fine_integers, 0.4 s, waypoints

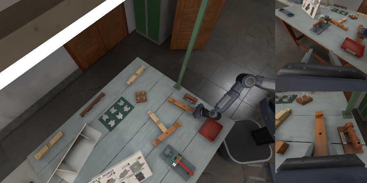R 724 -240 29, 58 -51 -63, -66 -75 0, 40. L 508 246 179, 79 -22 -57, -26 -97 0, 56. Base. Camera 1103 157 1251, 3 -46 -89, -99 11 -8
72376,-24011,2888,24275,-9117,11561,3993,50788,24644,17941,26591,-3519,13836,5593,0,0,0

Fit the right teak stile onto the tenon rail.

69800,-24130,8876,25093,-7842,11984,2990,50777,24665,17944,26579,-3593,13813,5593,5,22,0
